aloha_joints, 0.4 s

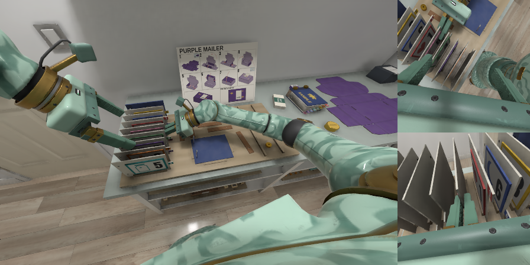R joints 56 36 -63 96 -91 43 -63, 520 -12 90, 19 89 -42, 98 -19 4, 5. L joints 121 44 -96 121 130 -73 16, 416 68 266, 8 -46 -88, -99 -17 0, 110. Torso joints 296. Base. Head -21 51. Camera 154 -27 506, 58 -22 -78, -36 -93 0
[2.105, 0.767, -1.676, 2.118, 2.272, -1.274, 0.282, 1.00, 0.980, 0.635, -1.100, 1.678, -1.593, 0.757, -1.094, 0.04, 0.296, 0.000, 0.000, 0.000, -0.366, 0.894]

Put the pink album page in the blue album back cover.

[2.106, 0.767, -1.676, 2.118, 2.271, -1.274, 0.283, 1.00, 1.014, 0.705, -1.078, 1.759, -1.594, 0.783, -1.032, 0.00, 0.296, 0.000, 0.000, 0.000, -0.365, 0.894]
